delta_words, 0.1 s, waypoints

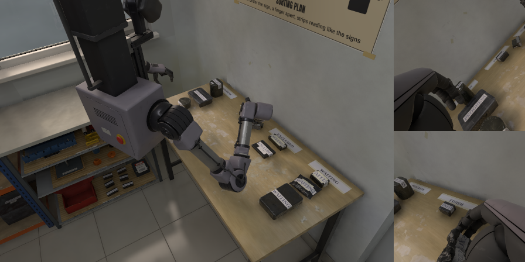R 162 903 1092, -61 73 31, 65 24 72, 57, tips 15 13 125, 24 85 126, 5 85 126, -11 41 65, -27 38 59. L -263 848 1427, 23 96 16, -94 26 -24, 58, tips 15 -10 125, 24 -83 125, 5 -83 125, -11 -40 66, -27 -37 60. Base. Camera 1075, -6 66 75, 100 9 0

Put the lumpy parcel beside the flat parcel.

R right 9 down 23 near 28 tipaway 1 ccw 20 tipright 17 close 16t500504500i500498500m500497500r500500500l500500500 L left 17 down 2 away 7 tipaway 3 ccw 1 tipleft 1 close 1t500500500i500500500r500500499l500500500 B500500500
